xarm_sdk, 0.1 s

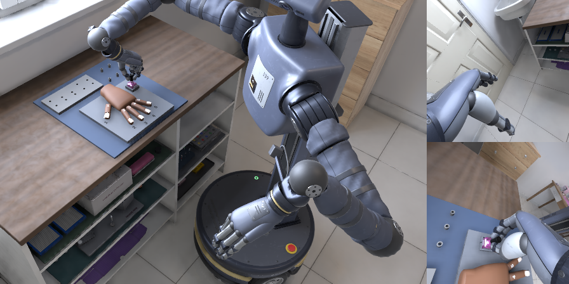R 456 -353 78, 0 1 -100, -96 -29 0, 5, tips 14 37 124, 24 57 125, 7 57 126, -10 43 56, -22 42 51. L 350 458 232, 0 0 -100, -100 0 0, 96, tips 15 12 123, 21 -106 124, 4 -106 125, -13 -107 122, -28 -104 102. Base. Camera 622 866 1032, -27 -63 -73, -95 31 8
right.set_servo_cartesian([456.3, -353.1, 78.4, 180.0, 0.5, -73.3])
right.set_gripper_position(48)
right.move_thumb(14.3, 36.7, 124.3)
right.move_index(24.1, 56.8, 125.1)
right.move_middle(6.5, 57.5, 125.6)
right.move_ring(-10.0, 43.2, 55.9)
right.move_little(-21.7, 41.5, 51.0)
left.set_servo_cartesian([350.5, 458.1, 231.9, 180.0, 0.0, -90.0])
left.set_gripper_position(850)
left.move_thumb(15.0, 12.0, 123.1)
left.move_index(21.1, -105.7, 124.2)
left.move_middle(4.0, -106.2, 125.3)
left.move_ring(-12.5, -106.9, 121.5)
left.move_little(-28.1, -104.4, 102.2)
base.move(0.0, 0.0, 0.0)

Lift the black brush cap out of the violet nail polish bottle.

right.set_servo_cartesian([456.3, -353.1, 78.4, 179.9, 0.5, -73.5])
right.set_gripper_position(0)
right.move_thumb(14.9, 50.9, 119.3)
right.move_index(21.9, 50.5, 123.2)
right.move_middle(5.8, 49.9, 122.4)
right.move_ring(-10.2, 43.5, 55.7)
right.move_little(-21.1, 41.1, 51.3)
left.set_servo_cartesian([350.5, 458.2, 231.8, 180.0, 0.0, -90.0])
base.move(0.1, 0.0, 0.0)
